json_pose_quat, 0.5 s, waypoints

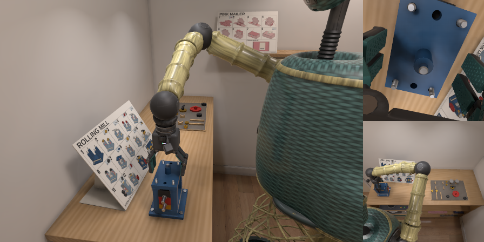R 409 323 164, 0 0 -100, 90 43 0, 94. Base. Camera 43 771 624, 51 -74 -44, -83 -56 -1
{"arm": {"position": [0.409, 0.323, 0.164], "rotation": [0.000, 0.532, 0.847, 0.000], "gripper": 0.094}, "base": [0.000, 0.000, 0.000]}

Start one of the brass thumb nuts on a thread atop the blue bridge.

{"arm": {"position": [0.423, 0.295, 0.218], "rotation": [0.000, 0.532, 0.847, 0.002], "gripper": 0.036}}
